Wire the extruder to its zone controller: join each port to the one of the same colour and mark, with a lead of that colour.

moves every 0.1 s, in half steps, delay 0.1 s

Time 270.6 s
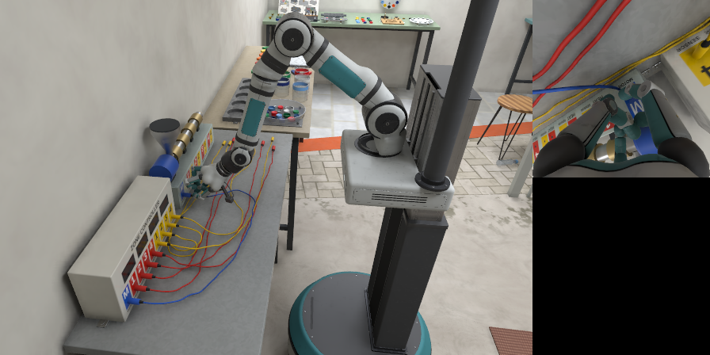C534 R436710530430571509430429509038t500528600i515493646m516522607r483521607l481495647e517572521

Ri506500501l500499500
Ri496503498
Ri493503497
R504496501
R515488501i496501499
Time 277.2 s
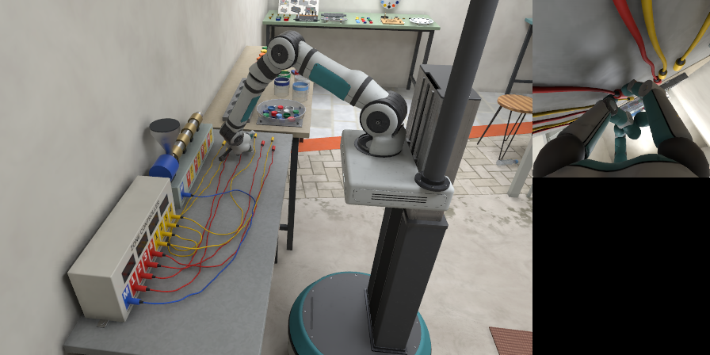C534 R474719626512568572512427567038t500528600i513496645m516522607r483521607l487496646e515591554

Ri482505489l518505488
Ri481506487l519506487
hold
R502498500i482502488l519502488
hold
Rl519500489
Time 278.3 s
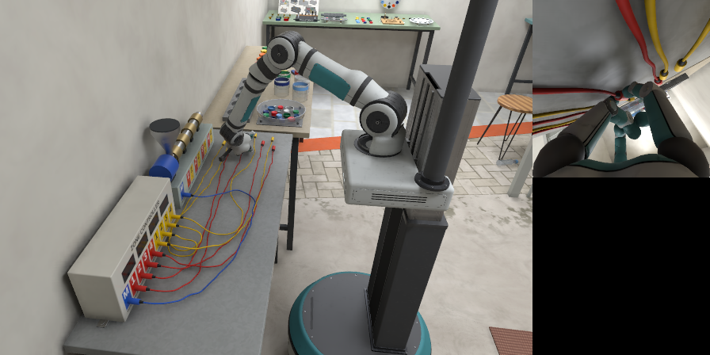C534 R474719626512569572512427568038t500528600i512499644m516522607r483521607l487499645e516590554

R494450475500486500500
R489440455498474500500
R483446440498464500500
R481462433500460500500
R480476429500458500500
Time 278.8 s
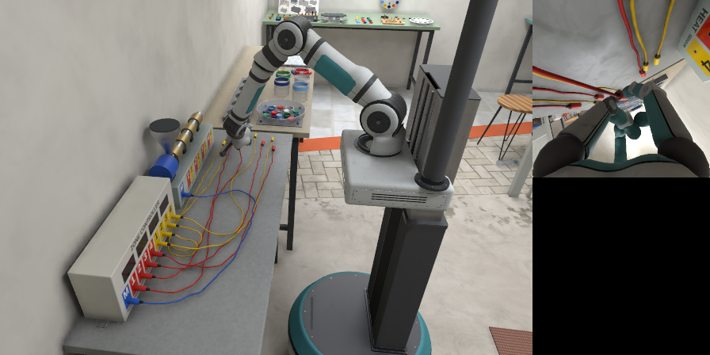C534 R471706615496569572496428569038t500528600i512499644m516522607r483521607l487499645e522575546

R480484429498456500500
R480488427498456500500
R480490429498458500500
R480492429498458500500
R480496429498456499500
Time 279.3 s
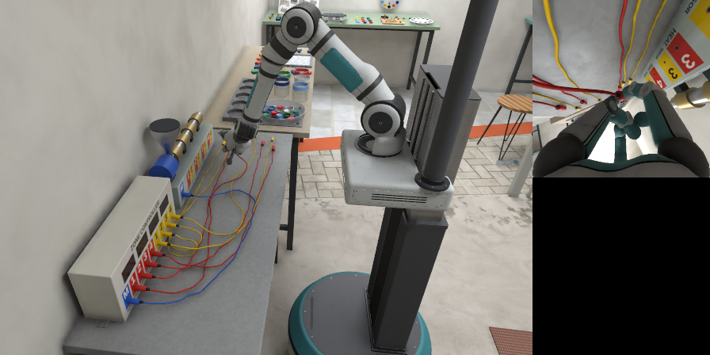C534 R464702595468570564469428562038t500528600i512499644m516522607r483521607l487499645e526566538

R480498429498456499500
R481500431500456500500
R478500429498456500500
R478502429498456500500
R479506431498456500500
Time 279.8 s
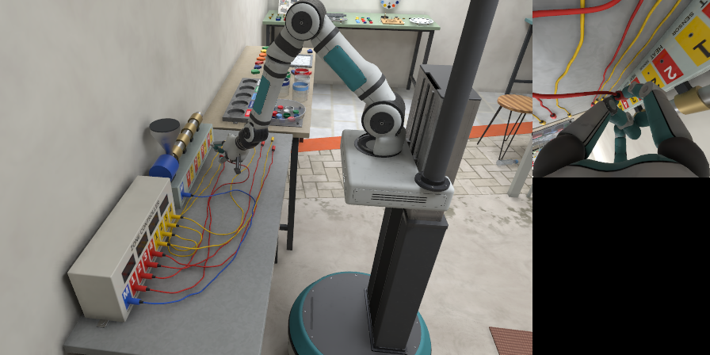C534 R458702576447571547447429547038t500528600i512499644m516522607r483521607l487499645e527564535

R479508431498456500500
R479512433500458498500
R478514435500458498500
R473520443498462500500
R472526453498468500500
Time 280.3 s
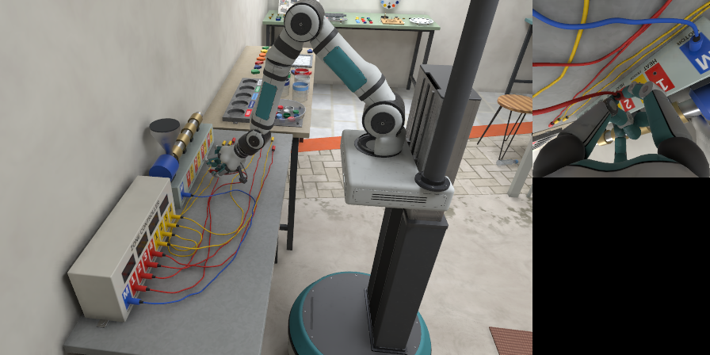C534 R451706555433572520431430520038t500528600i512499644m516522607r483521607l487499645e524566533

R472532470500478500500
R475532483500486500500
R484524492
R491514498
R496506501
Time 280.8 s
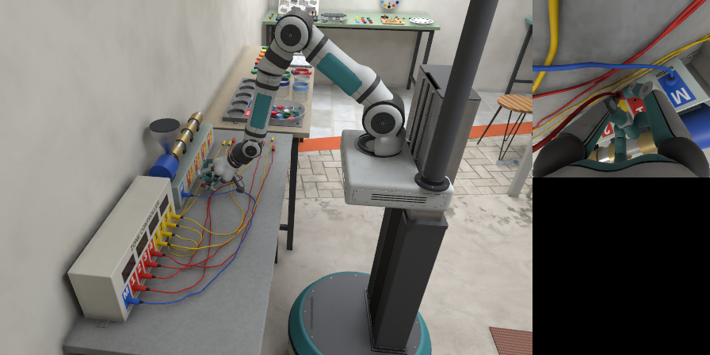C534 R444714548431572510429431509038t500528600i512499644m516522607r483521607l487499645e518573533

hold
hold
hold
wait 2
R499494502
R493488504499500502500
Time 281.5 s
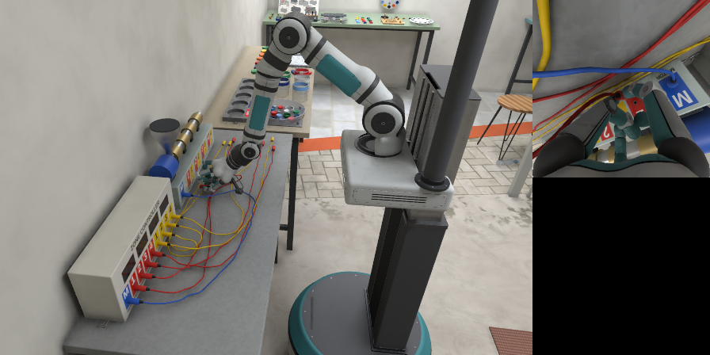C534 R443714548431572510429431509038t500528600i512499644m516522607r483521607l487499645e518573534

R484484504
R479482505500500502500
R478484503
R480490503
R483496504
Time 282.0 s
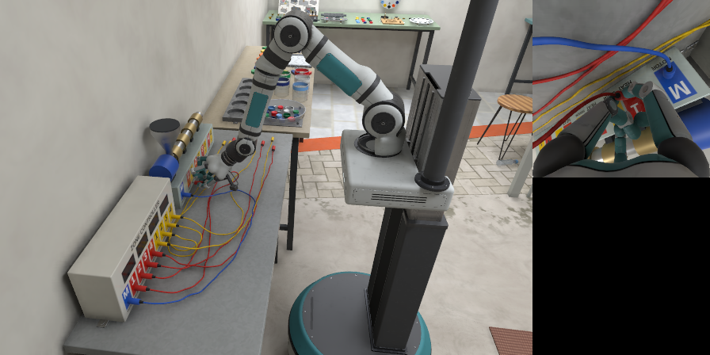C534 R437711549430571510430430509038t500528600i512499644m516522607r483521607l487499645e519572533

R486500503
R490498502
R494496501
R494496501
R494498501
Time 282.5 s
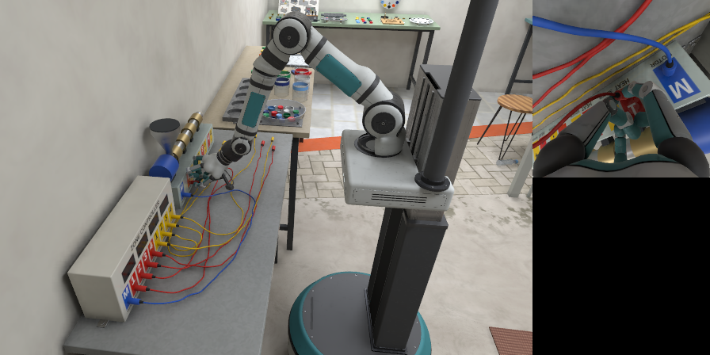C534 R435711549431571509429430509038t500528600i512498644m516522607r483521607l488498645e518573533

hold
hold
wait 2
R492496502
R488494503
R486494503
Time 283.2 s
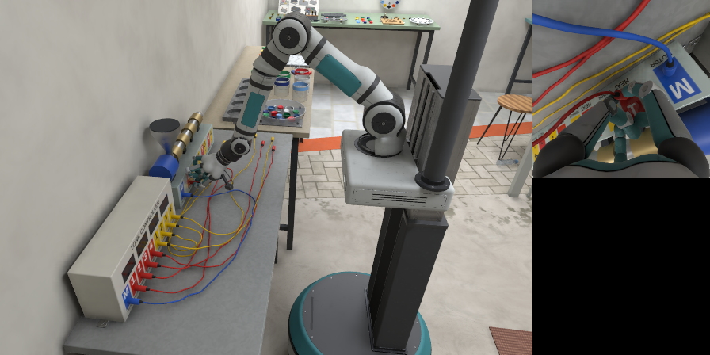C534 R434711550431571510429430510038t500528600i512497644m516522607r483521607l488497645e518573533

R486494503
hold
hold
hold
Ri510497500l490497500
hold
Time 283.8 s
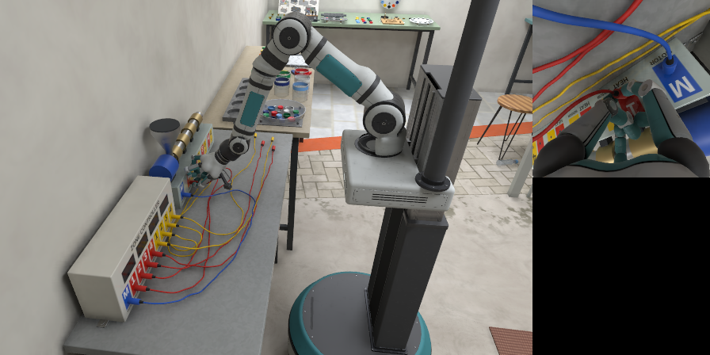C534 R433711550431572509429430510038t500528600i513495644m516522607r483521607l487495645e518573533

Ri510497499
R502500500i510497500l490497500
Ri503499501l497499501
Ri500500501l500500501
Ri497501501
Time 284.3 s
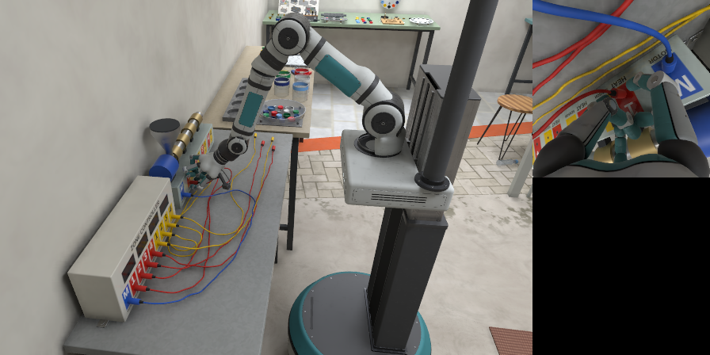C534 R432710550430571509430430509038t500528600i524492644m516521607r483521607l477492645e518574533

Ri497501501
Ri498501502l501501501
hold
hold
hold
R506498501
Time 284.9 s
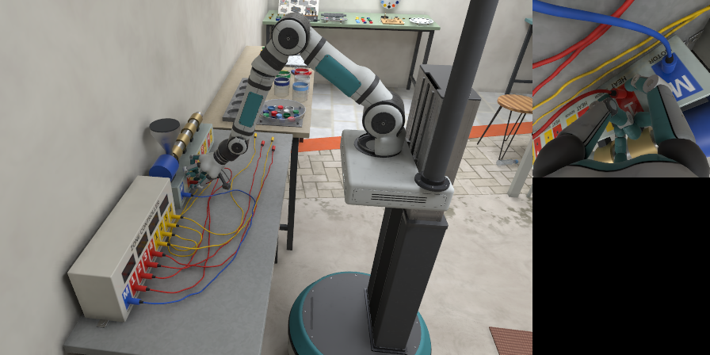C534 R432710550430571510430430509038t500528600i521493647m516521607r483521607l478493647e518574533

R514500499
R522500499
R524498498500498502500
R520498497
R514500499
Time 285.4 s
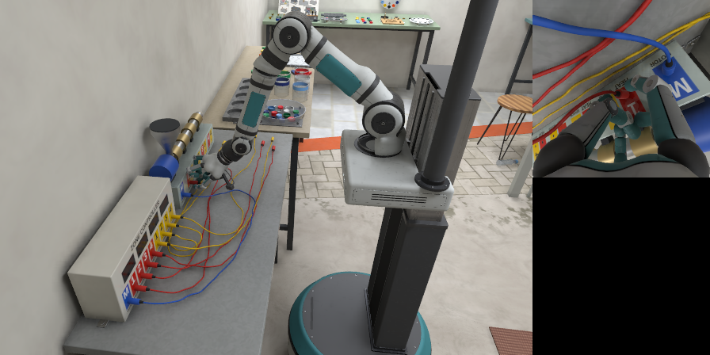C534 R436711549430571509430429509038t500528600i521493647m516521607r483521607l478493647e519572533

R508500500
hold
hold
hold
Ri490503500l510503500
hold
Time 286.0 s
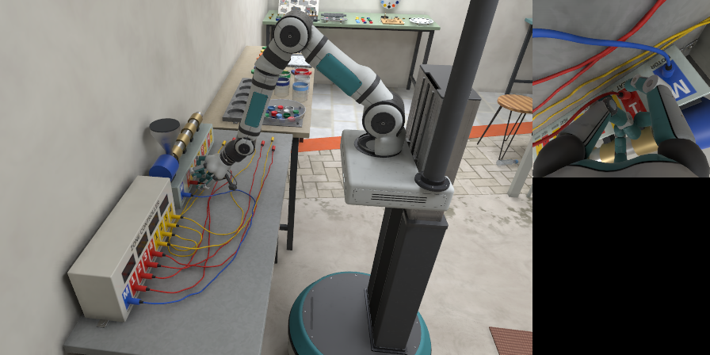C534 R437711549430571509430429509038t500528600i520493647m516521607r483521607l480493647e519572533

Ri490503500l510503500
Ri488504497l512504497
Ri491503497
Ri491503496l513504494
Ri487504492l515505492
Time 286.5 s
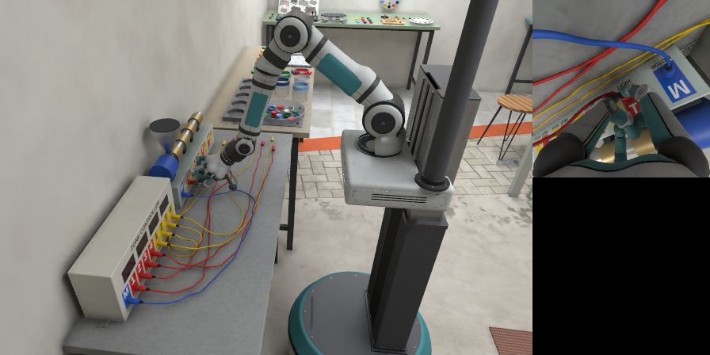C534 R438711549430571509430429509038t500528600i510497647m516521607r483521607l490497647e519572533

Ri482505489
Ri480505487
Ri480504486
Ri479503486
hold
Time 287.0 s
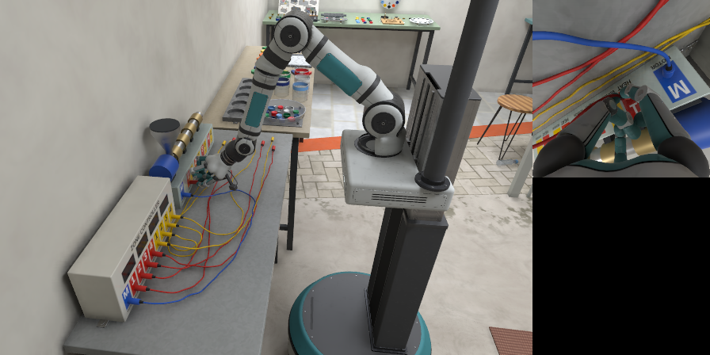C534 R438711549430571509430429509038t500528600i508499646m516521607r483521607l490499648e519572533

hold
hold
R494496499
R488496501
R482496502
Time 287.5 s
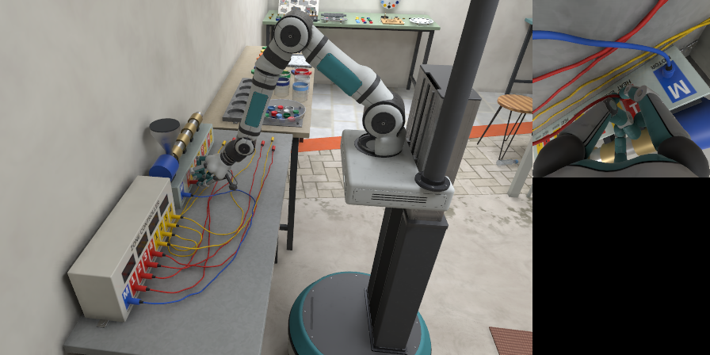C534 R437711549430571509429430509038t500528600i507498646m516521607r483521607l489497648e519572533

R476494502
R474494502
R470492503i497503498
R470494505i496507496
R470496505i493513494
